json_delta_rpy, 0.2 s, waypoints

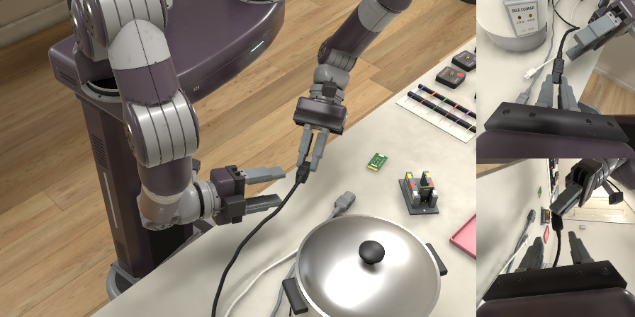R 308 -66 124, 48 87 -16, -11 23 97, 50. L 313 31 114, 27 -75 -60, -95 -32 -2, 15. Base. Camera 752 -702 976, -45 54 -71, 77 64 0

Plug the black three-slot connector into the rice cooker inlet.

{"right": {"position": {"x": 0.8, "y": 3.3, "z": 0.1}}, "left": {"position": {"x": 0.2, "y": 0.2, "z": 0.0}, "rotation": {"roll": -0.1, "pitch": 0.0, "yaw": 0.1}, "grip": 0.00}}
